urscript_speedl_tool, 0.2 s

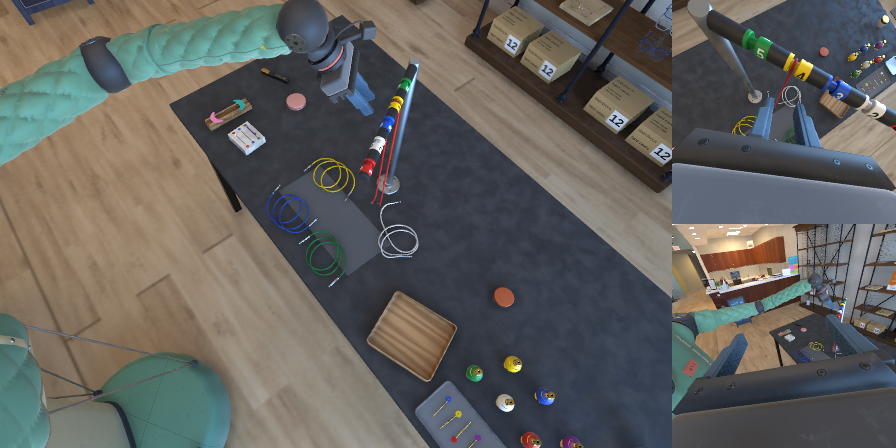R -151 392 -68, -15 7 99, 98 -10 15, 110. L 64 634 590, 58 81 -7, -12 0 -99, 28. Camera 1118, 0 90 44, 100 0 0

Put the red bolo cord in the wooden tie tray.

speedl(in_tool([0.000, 0.000, 0.000, 0.00, 0.00, 0.00]), a=5) # right
rq_move(0) # right
speedl(in_tool([0.000, 0.000, 0.000, 0.00, 0.00, 0.00]), a=5) # left
rq_move(190) # left
